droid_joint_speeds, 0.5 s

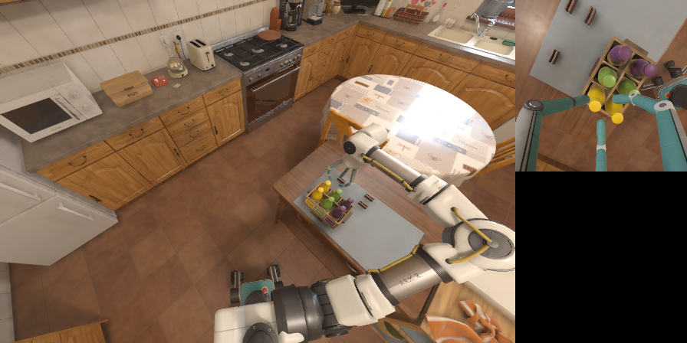R joints -10 127 19 103 125 -82 -102, 512 -459 250, -1 1 -100, -56 83 1, 44, tips 0 -28 200, 24 14 200, -25 15 200. Torso joints 269. Base. Camera 140 -19 980, 54 -6 -84, -13 -99 -1

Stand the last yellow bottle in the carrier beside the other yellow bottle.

[-0.17, 0.03, 0.04, 0.01, -0.04, 0.14, 0.06, 0.84, 0.000, 0.010, -0.001, -0.009, -0.005, -0.002, 0.009, -0.006, -0.002, 0.000, 0.000, 0.000, 0.000]
